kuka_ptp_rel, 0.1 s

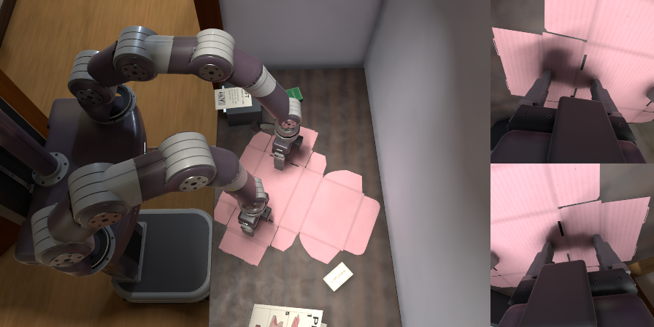R joints -20 47 26 91 6 14 39, 428 -50 16, 2 3 -100, -42 -91 -4, 80. L joints -4 57 21 72 4 31 -25, 518 153 17, -2 -4 -100, -42 -91 4, 79. Torso joints 799. Base. Camera 468 -394 1119, -6 43 -90, 100 1 -6

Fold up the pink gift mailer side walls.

R: PTP_REL {A1 0.75, A2 -0.46, A3 0.36, A4 0.29, A5 0.10, A6 -0.32, A7 -2.24}
R: GRIP(81.0)
L: PTP_REL {A1 -0.35, A2 -1.03, A3 0.75, A4 1.40, A5 0.02, A6 -1.29, A7 1.98}
L: GRIP(78.9)
